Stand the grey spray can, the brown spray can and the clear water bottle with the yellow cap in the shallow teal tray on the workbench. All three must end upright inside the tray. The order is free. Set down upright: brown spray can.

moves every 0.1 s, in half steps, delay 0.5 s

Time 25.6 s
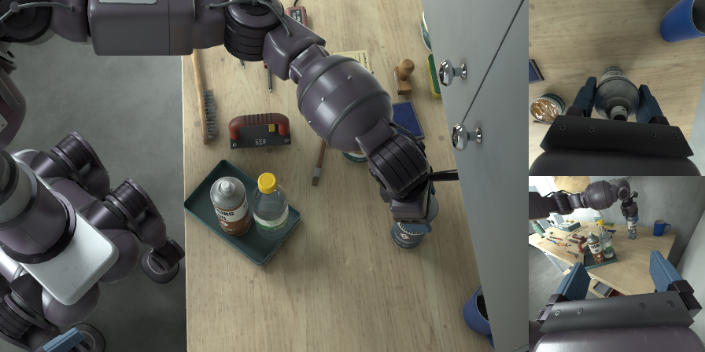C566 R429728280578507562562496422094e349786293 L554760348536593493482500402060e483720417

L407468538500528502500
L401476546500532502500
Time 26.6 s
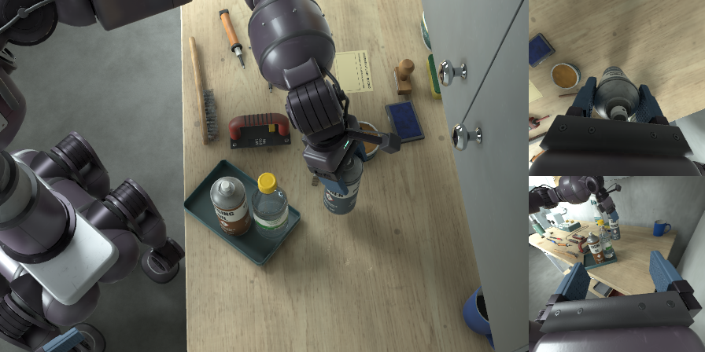C566 R429728280578507562562496422094e349786293 L516747363531593480445500417060e474708457

L393510509502532500500
L404510492502528500500
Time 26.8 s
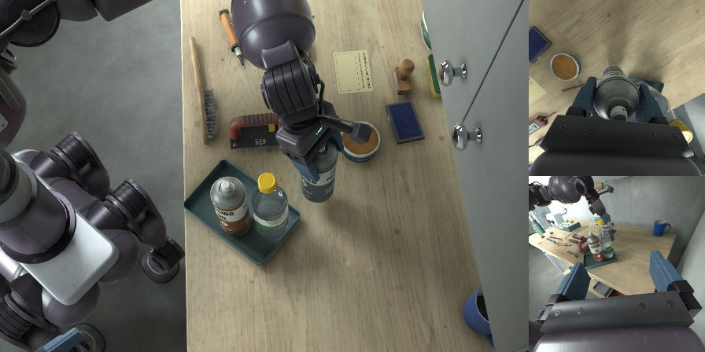C566 R429728280578507562562496422094e349786293 L505747369528593476434500425060e470703465

L419508481500522502500
L441506478498516502500e513520485
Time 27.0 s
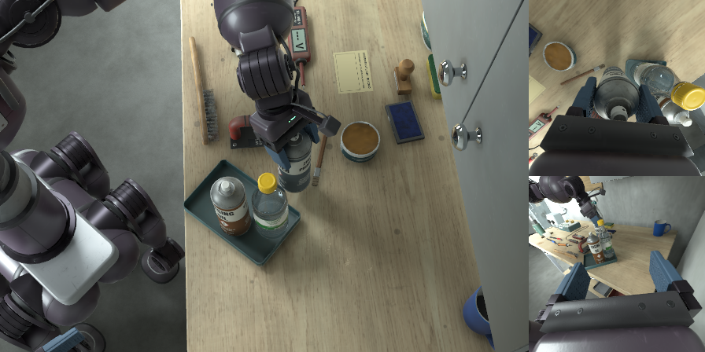C566 R429728280578507562562496422094e349786293 L494748374524593473424500435060e465696472

L459504481500510500500e515514485
L479500491e509512491
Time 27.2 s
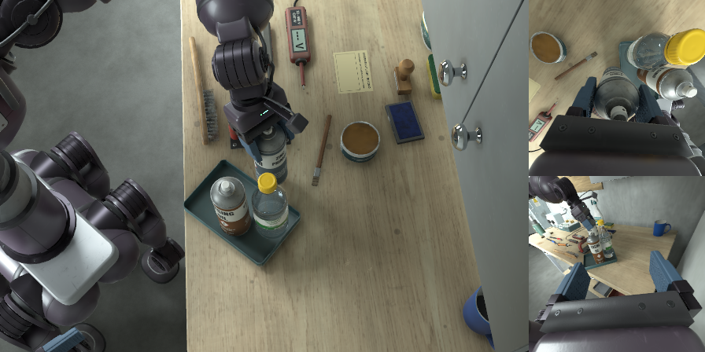C566 R429728280578507562562496422094e349786293 L483749375520593470417500445060e462693474

Le502502498
L500496500
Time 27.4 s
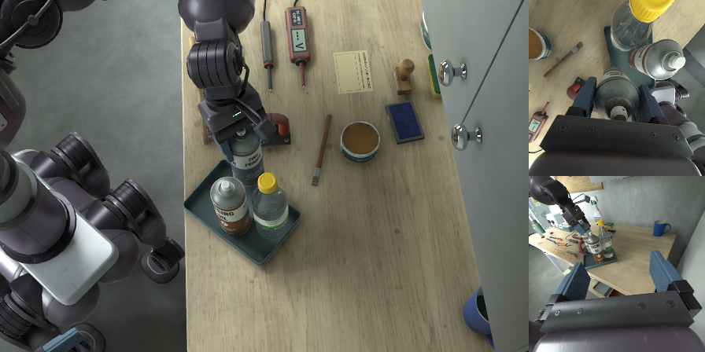C566 R429728280578507562562496422094e349786293 L473750374517593469412501453060e463695474

hold
L500500500
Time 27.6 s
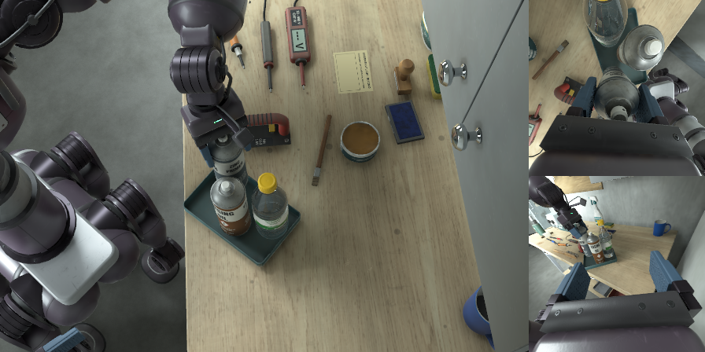C566 R429728280578507562562496422094e349786293 L467751372515593468410500457060e465697472

L502516500
L502530502
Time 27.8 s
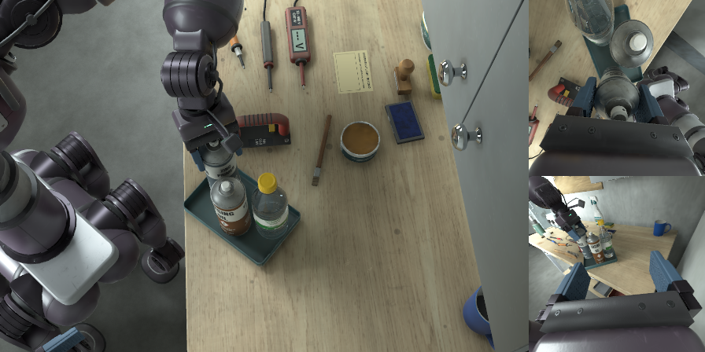C566 R429729279578507562562497422094e349786293 L465751371515594468409500458060e465697471

L500532502
L500526500
